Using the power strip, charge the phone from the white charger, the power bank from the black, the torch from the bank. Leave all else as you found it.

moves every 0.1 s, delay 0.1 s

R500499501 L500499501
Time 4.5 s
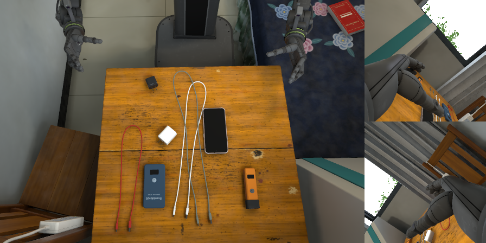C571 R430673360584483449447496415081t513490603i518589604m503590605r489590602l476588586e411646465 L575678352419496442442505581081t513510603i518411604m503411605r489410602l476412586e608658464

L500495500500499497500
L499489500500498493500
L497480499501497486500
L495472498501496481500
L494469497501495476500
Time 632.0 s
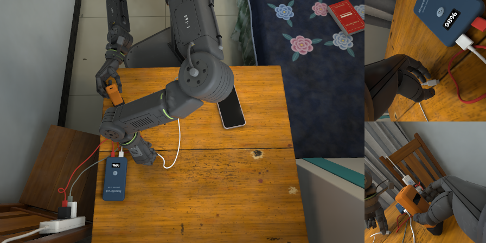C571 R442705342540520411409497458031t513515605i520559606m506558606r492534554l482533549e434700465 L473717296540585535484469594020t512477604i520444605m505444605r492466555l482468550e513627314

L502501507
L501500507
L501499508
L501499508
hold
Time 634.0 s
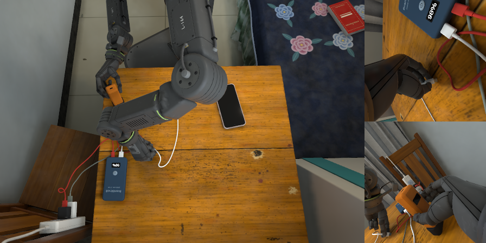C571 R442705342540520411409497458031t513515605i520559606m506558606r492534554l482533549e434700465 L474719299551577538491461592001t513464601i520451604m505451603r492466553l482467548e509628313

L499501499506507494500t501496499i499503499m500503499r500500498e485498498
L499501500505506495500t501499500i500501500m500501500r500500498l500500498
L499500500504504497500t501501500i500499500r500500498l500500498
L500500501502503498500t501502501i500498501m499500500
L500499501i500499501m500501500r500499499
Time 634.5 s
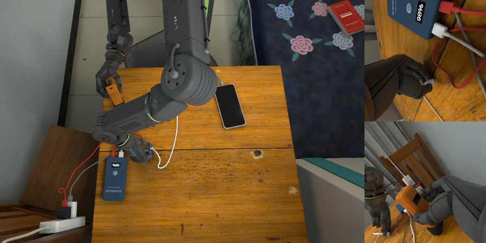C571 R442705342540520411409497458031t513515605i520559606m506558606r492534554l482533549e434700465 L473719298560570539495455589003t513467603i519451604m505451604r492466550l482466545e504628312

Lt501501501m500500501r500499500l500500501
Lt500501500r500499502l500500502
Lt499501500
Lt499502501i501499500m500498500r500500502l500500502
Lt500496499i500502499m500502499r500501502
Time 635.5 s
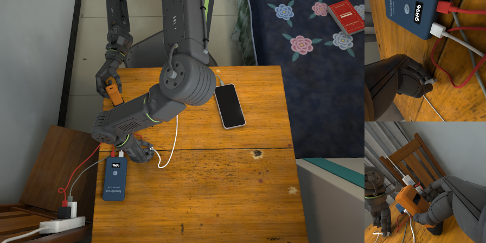C571 R442705342540520411409497458031t513515605i520559606m506558606r492534554l482533549e434700465 L473719298561569539496454589002t513466603i519452605m505452604r491466550l482466546e503628312

Lt502480491i498510496
Li498511496m500510495r500499498l500499498
Lt503479490m500511495
hold
L501499501500499500500
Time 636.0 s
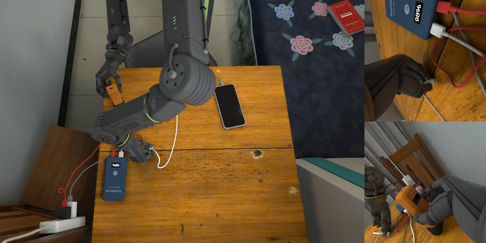C571 R442705342540520411409497458031t513515605i520559606m506558606r492534554l482533549e434700465 L473719298561569539496454589000t513466603i519453605m506453604r492465548l482465543e503628312

L501496501498497502500
L501493502496495504500
L501488502493492507500e515492501
L501485502490490509500e518489501
L502484501489489510500e520489502
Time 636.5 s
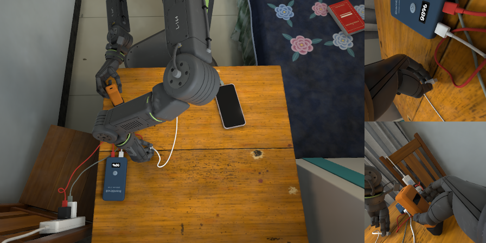C571 R442705342540520411409497458031t513515605i520559606m506558606r492534554l482533549e434700465 L473717299557572539494457590000t513466603i519453605m506453605r492465547l482465543e506627313

L502484501489489509500e521491503
Re501499499 L502486501491490508500e517492503
L501489502493492506500e512493503
L501493502496495504500
hold
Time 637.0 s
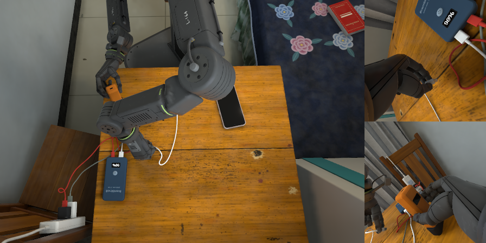C571 R442705342540520411409497458031t513515605i520559606m506558606r492534554l482533549e435699465 L473712298542584535486468594000t513466603i519453605m506453605r492465547l482465543e513623314

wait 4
Lt502480490r500499499
L500498500
hold
hold
hold
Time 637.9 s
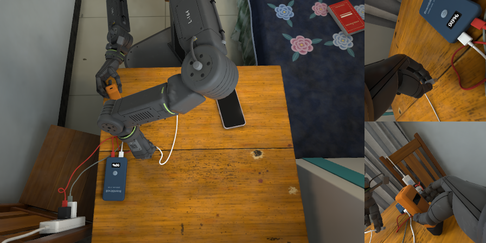C571 R442705342540520411409497458031t513515605i520559606m506558606r492534554l482533549e435699465 L473711298540585535484469594000t513466603i519453605m506453605r492464547l482465543e514623314

Rt500504499m500497499 L500498502501497504500
Rt500501500i500499500m500499500 L499497503502493508500
Rt500499500i500501500m500501500 L498497505504487513500e524509506
Rt500499500i500502500m500502500e498503499 L498496506506483517500e530513510
Rt500498500i500503500m500502500 L498496507507480520500
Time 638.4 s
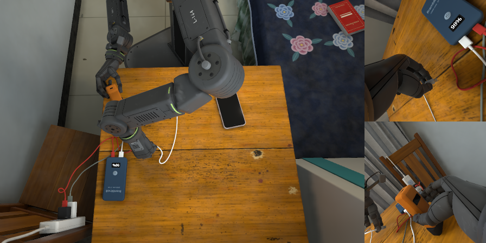C571 R442705342540520411409497458032t513514605i520559606m506559606r492534554l482533549e435700465 L473711299532587539480466592000t513466603i519453605m506453605r492464547l482465543e518623315

Rt500497500i500503500m500503500 L498495508508478521500
Rt500495500i500507500m500507500 L498494509508476521500
Rt500499499i500505499m500505499r500500501 L497492510509474519500e528504513
R500499500t500501499i500503499l500500501 L497489512510472515500e523502511
R501499499t500503499i500500499 L497487513512471511500e516500508
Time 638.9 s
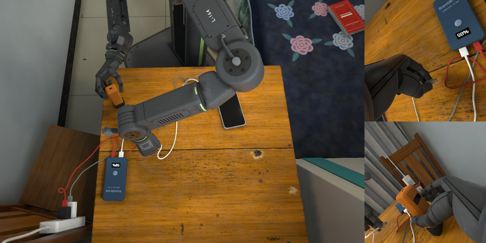C571 R442705342540520411409497458043t513510605i520566606m506565606r492534554l482533549e434700465 L471709302493585552466449579000t513466603i519453605m506453605r492464547l482465543e531628320

R501500498t500502500 L496486514513470507500
R502500498 L496485515514470505500
L495485516515470502500
L494487516515471501500t503479490i498512495m498512493
L496491512512479500500t503476488i498513494m498513492
